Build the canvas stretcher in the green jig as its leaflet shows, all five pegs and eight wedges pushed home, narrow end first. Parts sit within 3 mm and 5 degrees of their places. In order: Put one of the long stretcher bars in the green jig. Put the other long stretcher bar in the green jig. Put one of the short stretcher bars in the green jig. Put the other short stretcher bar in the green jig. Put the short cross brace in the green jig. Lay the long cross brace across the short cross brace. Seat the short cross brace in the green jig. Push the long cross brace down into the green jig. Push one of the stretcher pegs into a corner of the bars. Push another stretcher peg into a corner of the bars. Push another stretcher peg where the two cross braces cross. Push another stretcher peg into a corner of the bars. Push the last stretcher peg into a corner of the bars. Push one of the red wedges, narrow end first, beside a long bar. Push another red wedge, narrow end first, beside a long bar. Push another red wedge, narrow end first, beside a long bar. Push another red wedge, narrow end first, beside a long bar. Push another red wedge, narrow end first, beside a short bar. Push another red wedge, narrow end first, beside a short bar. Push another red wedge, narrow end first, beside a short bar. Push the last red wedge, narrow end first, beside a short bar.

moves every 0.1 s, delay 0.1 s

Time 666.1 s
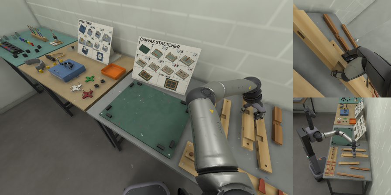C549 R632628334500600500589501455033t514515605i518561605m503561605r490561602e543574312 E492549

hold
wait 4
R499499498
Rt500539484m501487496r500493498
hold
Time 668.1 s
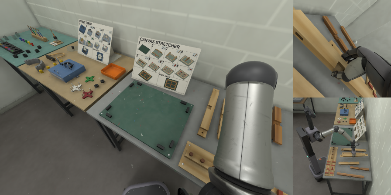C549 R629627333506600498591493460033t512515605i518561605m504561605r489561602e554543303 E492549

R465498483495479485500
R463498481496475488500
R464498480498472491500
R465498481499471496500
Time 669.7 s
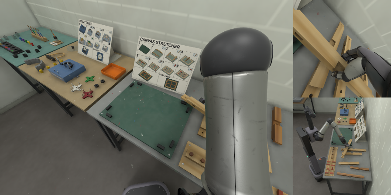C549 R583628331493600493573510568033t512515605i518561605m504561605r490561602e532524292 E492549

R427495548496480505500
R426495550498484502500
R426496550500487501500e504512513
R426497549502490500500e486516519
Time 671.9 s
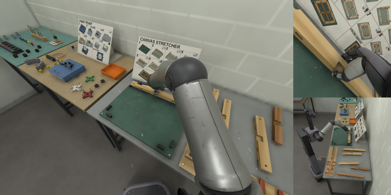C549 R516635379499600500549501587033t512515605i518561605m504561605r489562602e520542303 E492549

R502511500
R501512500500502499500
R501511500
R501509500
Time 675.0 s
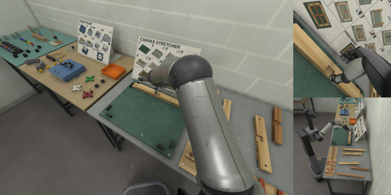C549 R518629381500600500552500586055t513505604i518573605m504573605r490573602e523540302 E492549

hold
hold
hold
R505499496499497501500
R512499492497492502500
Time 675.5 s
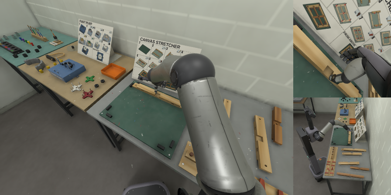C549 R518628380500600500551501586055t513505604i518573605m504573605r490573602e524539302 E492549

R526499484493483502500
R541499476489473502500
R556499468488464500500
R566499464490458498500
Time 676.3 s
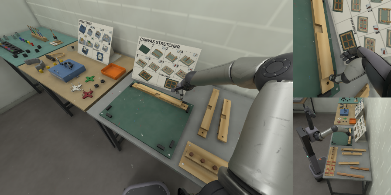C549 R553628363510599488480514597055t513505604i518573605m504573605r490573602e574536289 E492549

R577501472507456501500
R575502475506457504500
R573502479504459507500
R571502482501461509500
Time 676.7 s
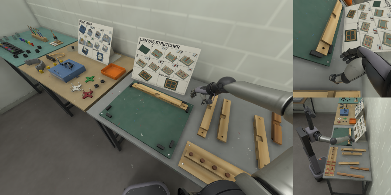C549 R574628357511599498443508582055t513505604i518573605m504573605r490573602e596553274 E492549

R560501486500467510500
R545499491500474508500
R527498496501483506500
hold
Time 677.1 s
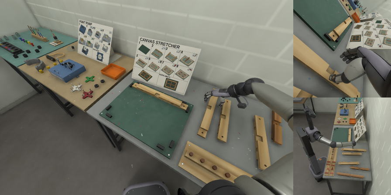C549 R593629352501600500418501558055t513505604i518573605m504573605r490573602e600565271 E492549

hold
hold
hold
hold
R499509500499500499500
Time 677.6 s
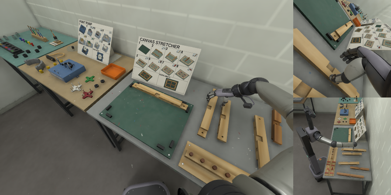C549 R595629352499600501415499553055t513505604i518573605m504573605r490573602e599565273 E492549

R499520500
R499531500499500499500
R499537500
R499535500
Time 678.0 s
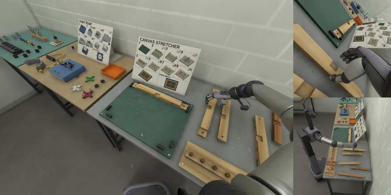C549 R595637352500600499415500553055t513505604i518573605m504573605r490573602e598567276 E492549

R499529500
R499518499
R499510499
R499503499
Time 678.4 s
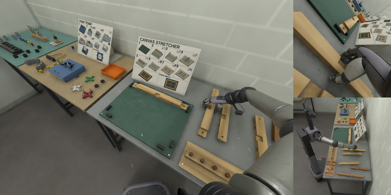C549 R595644352500600500415500553055t513505604i518573605m504573605r490573602e596569279 E492549

hold
hold
Rt500506500i500495500m500496500r500495500
Rt500507500i500494500m500495500
Rr500495500
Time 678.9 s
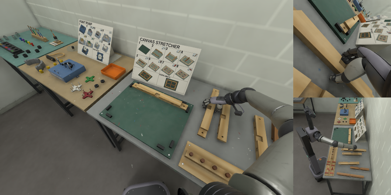C549 R595645353500600500415500553051t513508604i518571605m504572605r490570602e596569279 E492549

Rt500505500i500495500m500495500r500495500
Rt500504500i500495500m500495500r500495500
Rt500504500i500495500m500495500r500495500
Rt500504500i500495500m500495500r500495500
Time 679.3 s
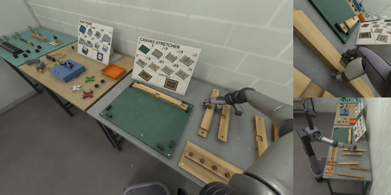C549 R595644353500600500415500553038t513514604i518564605m504565605r490564602e596569279 E492549

Rt500499500i499500500m500495500r500501500
Rt500506500i500497500m500499500r500499500
Rt501522496i500489498m500496499r500498500
Rt503536488i500480495m500492497r500495499
Rt504539484i499478493m500489496r500494499
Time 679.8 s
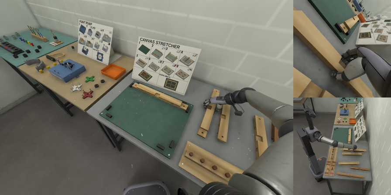C549 R595644353500600500415500553035t513515605i518563605m504563605r490563602e596569279 E492549

Rt504539483i499476492m500486496
hold
Rr500494499
hold
R499495499
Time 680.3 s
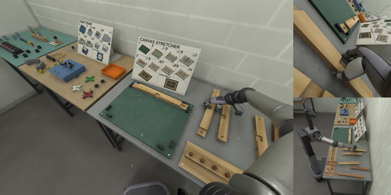C549 R595644353500600500415500553033t513516604i518563605m503563605r489563602e596569279 E492549

R499490499
R499482500
R499475499
R499466500
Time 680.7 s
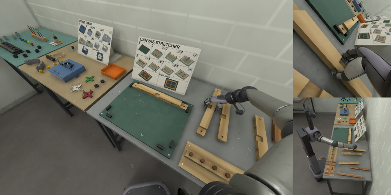C549 R595641352500600500415500553033t514516604i518563605m503562605r489562602e597568278 E492549

R499462499
R499464499
R499470499t501539484r501494499
R499480499
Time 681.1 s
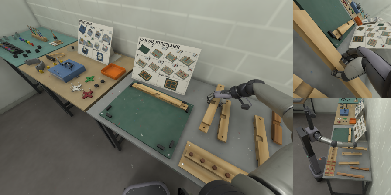C549 R595630353500600500415500553033t514516604i518563605m503562605r489562602e598565274 E492549

hold
hold
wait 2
R495498499500501500500
R489497498500504500500
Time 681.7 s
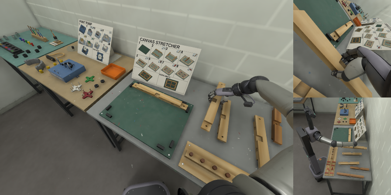C549 R595627352500600500415500553033t513516604i518562605m503562605r490562602e599564274 E492549

R476498497501509501500e509505482
R462498495502515502500e513511473
R446499493502521503500e515520466
R432498493503526503500
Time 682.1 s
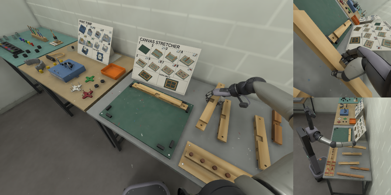C549 R588627351500600500422500562033t513516604i518562605m503562605r490562602e602566266 E492549

R422497493504529502500
R418496493504530502500
R419495492504530502500e498492505
R423496492503528502500e491473520
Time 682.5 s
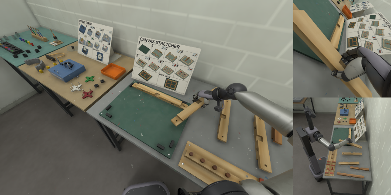C549 R565627349499600502444498583033t513516604i518562605m503562605r490562602e604569262 E492549

R425497490502527502500e483462533
R424498488501527501500e472456546
R421499486500528501500e461459556
R418499484500530501500
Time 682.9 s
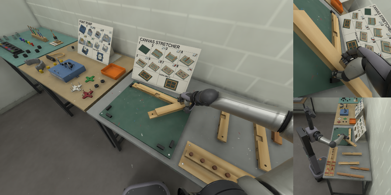C549 R545627347500600504468497595033t513516604i518562605m503562605r490562602e600560270 E492549

R416499482500531502500
R416499478500531502500
R416499474499531502500t501539484m501487496
R418500470498531501500
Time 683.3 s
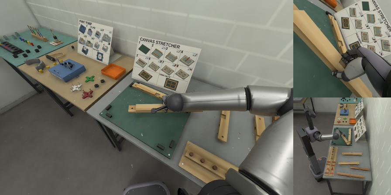C549 R516627341501600502505498600033t513516604i518562605m503562605r490562602e574547295 E492549

R422500467498530501500e408495539
R428500465498528501500e414503529
R439503468498524501500
R455510474499518501500
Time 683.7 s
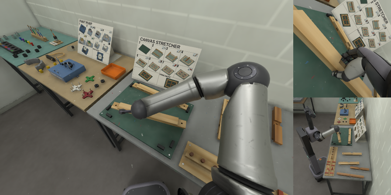C549 R493627331501600500537500593033t512516604i518562605m504562605r490562602e547546306 E492549

R471517482499512501500
R485521490
R493518496
R498512498
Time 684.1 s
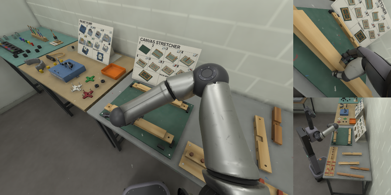C549 R484632326500600499548501587033t512516604i518562605m504562605r490563602e537549308 E492549

hold
hold
hold
hold
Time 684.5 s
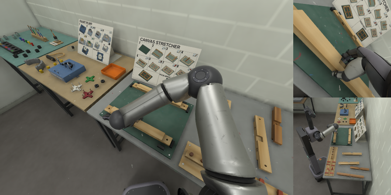C549 R483635326500600498549502587033t512516604i518562605m504562605r490563602e536551309 E492549

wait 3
R500500500
hold
hold
R500499499
hold
hold
R500503500500502499500
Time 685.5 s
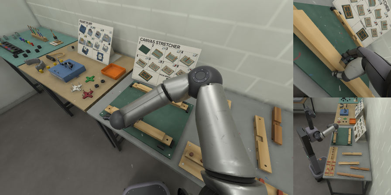C549 R483635326500600498549502587033t512516604i518562605m504562605r490563602e536551309 E492549

R500507501499503499500
R500511501499503499500
R500512500t503539483i499477493e497511503
R499511499
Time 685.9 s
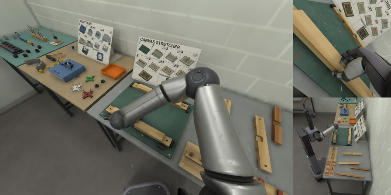C549 R483638326500600498551502586033t512516604i518562605m504562605r490563602e535553309 E492549

R499510498
R498506497
R497504496
R497502495
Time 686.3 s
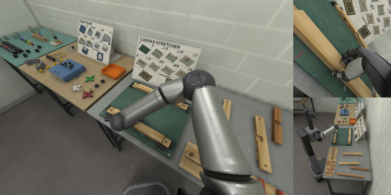C549 R483641326500600498552502586033t512516604i518562605m504562605r490562602e534555310 E492549

R498501495
hold
R499500498
R499500498
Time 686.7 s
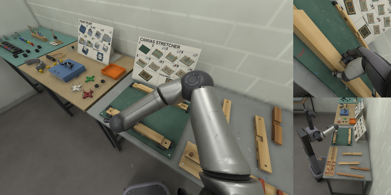C549 R483641325500600498552502586033t512516604i518562605m504563605r490563602e533556310 E492549

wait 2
R499500498t501521494i500488497m500493498r500496499
Rt500499500i500499500m500499500r500499500
Rt500499500i500501500m500501500r500501500
Rt500498500i500503500m500503500r500503500
Rt500497500i500504500m500504500r500504500
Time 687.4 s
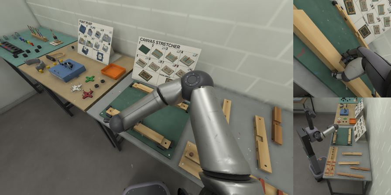C549 R483641325500600498552502586038t512514604i518564605m504564605r490564602e533556310 E492549

Rt500491499i500508500m500508500r500508500
Rt500490500i500512500m500512500r500510500
Rt500494500i500513499m500513499r500506500
Ri500510499m500510499r500502500
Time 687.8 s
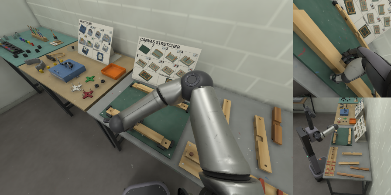C549 R482641325500600498551502586055t512506604i518574605m504573605r490573603e533556310 E492549

Rt500501500i499500500m500506499
R500497500i500494501m500503500
R500491499m500499500
R500482499i500495500m500494501
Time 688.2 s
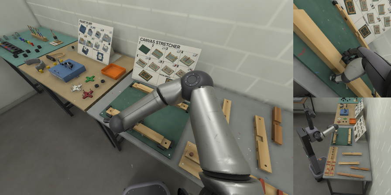C549 R483641325500600498552502586059t512506604i518575606m504581604r490574603e533555310 E492549

R499473499m500492501
R499468500e509483495
R499468500e509484495
R500475499e508489496
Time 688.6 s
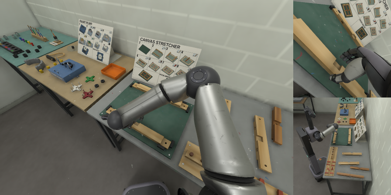C549 R482633325500600498552502586054t512506604i517572605m504574605r490574603e535551309 E492549

R500484499
hold
hold
hold
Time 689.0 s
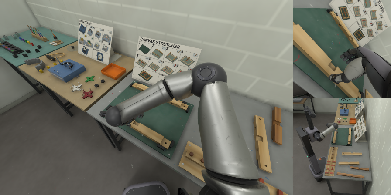C549 R483628324500600498552502586054t512506604i517572605m504573605r490574603e537548308 E492549

hold
R505500504500499500500
R514500509501496500500
R531500518501491500500
R547499526501486500500e555495491
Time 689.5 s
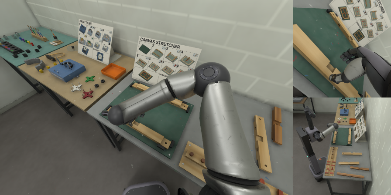C549 R485628326501600498550502587054t512506604i517572605m504573605r490574603e538548308 E492549

R563499531500481500500e574497483
R574499532500477500500e587501473
R581499528500474500500e594506461
R585499523501472500500e595513448
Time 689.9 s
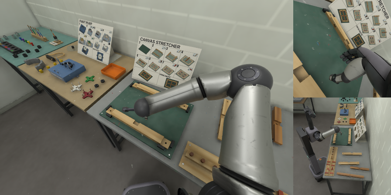C549 R505628336501600498531502595054t512506604i517572605m504573605r490574603e559547303 E492549

R587499517501470500500e592522435
R588500511501469500500e585533425
R585500505501469500500e573545420
R581500501501469500500
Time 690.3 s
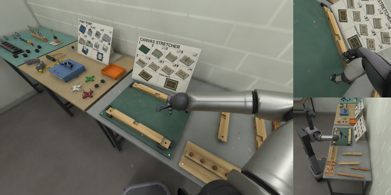C549 R533628343501600499499502600054t512506604i517572605m504573605r490574603e588552285 E492549

R576500498501469500500
R572501495501469500500
R572502493501469500500e512575444
R577502490500467500500
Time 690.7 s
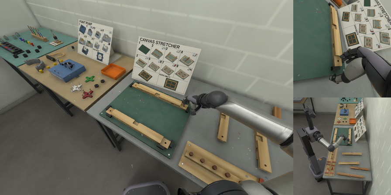C549 R560628342501600500463501593054t512506604i517572605m504573605r490574603e605580256 E492549

R584501488500466500500
R587500487501464500500
R586500487501465501500
R582499488501467501500
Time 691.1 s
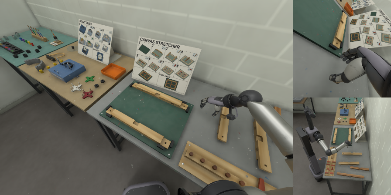C549 R587629338500600499432501573054t512506604i517572605m504573605r490574603e605588250 E492549

R571498491501471500500
R555497494501478499500
R538496497501485499500
R521496499
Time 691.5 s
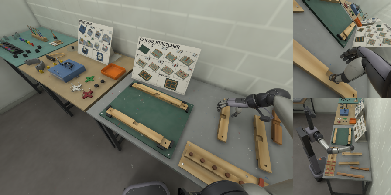C549 R605629336499600500416499554054t512506604i517572605m504573605r490574603e605581255 E492549

R510497499
hold
hold
hold
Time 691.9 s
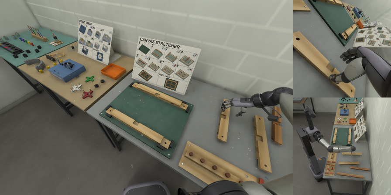C549 R609628336500600500413499549054t512506604i517572605m504573605r490574603e605576259 E492549

hold
hold
hold
R498499500
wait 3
R498509499
R498520499
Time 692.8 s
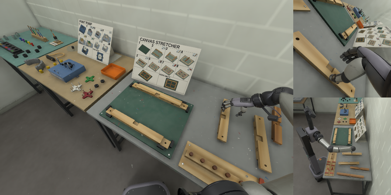C549 R609628336500600500413500550054t512506604i517572605m504573605r490574603e605575259 E492549

R499531500
R499538500500499499500
R500536500
R499530499500500499500
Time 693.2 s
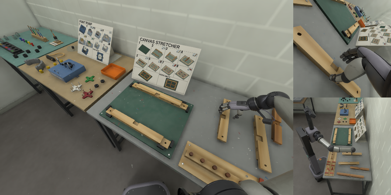C549 R609636336500600500413500549054t512506604i517572605m504573605r490574603e604573262 E492549

R500519499
hold
hold
hold
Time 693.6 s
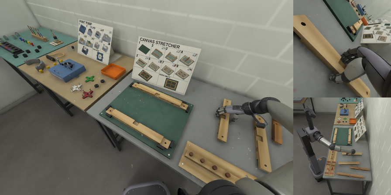C549 R609644336500600500413500549054t512506604i517572605m504573605r490574603e603571266 E492549

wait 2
Rt500505500i500495500m500495500r500496500
hold
Rt500505500i500495500m500495500r500496500
Rt500505500i500495500m500495500r500495500
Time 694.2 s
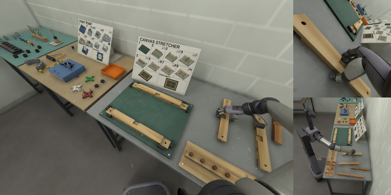C549 R609644336500600500413500549048t512509604i517569605m504570605r490571603e603571266 E492549

Rt500504500i500495500m500495500r500495500
Rt500504500i500495500m500495500r500495500
Rt500504500i500495500m500495500r500495500
Rt500499500i500501500m500495500r500494500
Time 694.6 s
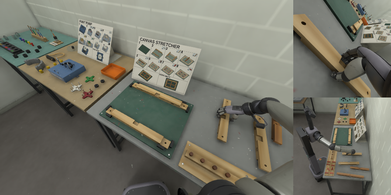C549 R609644336500600500413500549038t513513604i517564605m504564606r490566603e603571266 E492549

Rt501508499i500496499m500498499r500494500
Rt502524494i500488497m500495498r500495499
Rt504538486i500480494m500491496r500494498
Rt504540485i500479494m500489497r500493498
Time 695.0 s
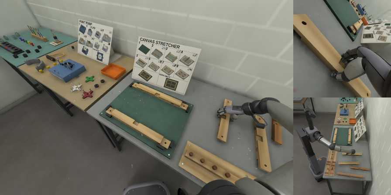C549 R609644336500600500413500549035t513514604i517562605m503562605r489561603e603571266 E492549

Rt503539484i499477493m500488496r500494498
hold
Rt502539484
R498496500
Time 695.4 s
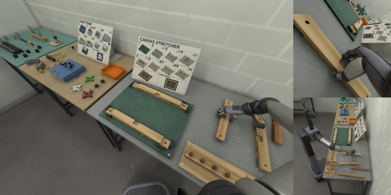C549 R609644336500600500413500549033t514516604i517562605m503562605r489561602e603571266 E492549

R498490500
R499480500
R499467499
R499460499
